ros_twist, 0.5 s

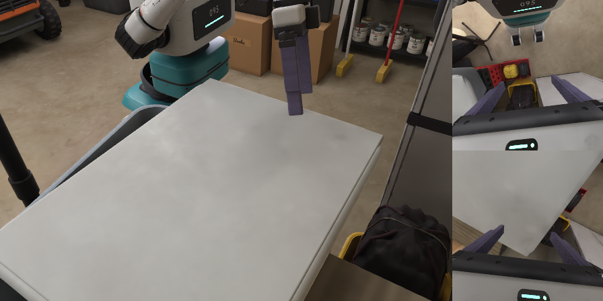R 599 -362 1079, 29 -18 -94, -25 93 -26, 128. L 372 -33 1155, 0 0 -100, 0 100 0, 128. Camera 832 -960 1478, -43 63 -64, 84 55 -3

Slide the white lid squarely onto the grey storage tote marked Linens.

right_twist: {linear: {x: 0.067, y: 0.042, z: -0.022}, angular: {x: -0.01, y: -0.03, z: 0.02}}
right_gripper: {position: 0.128}
left_twist: {linear: {x: 0.000, y: 0.000, z: 0.000}, angular: {x: 0.00, y: 0.00, z: 0.00}}
left_gripper: {position: 0.128}
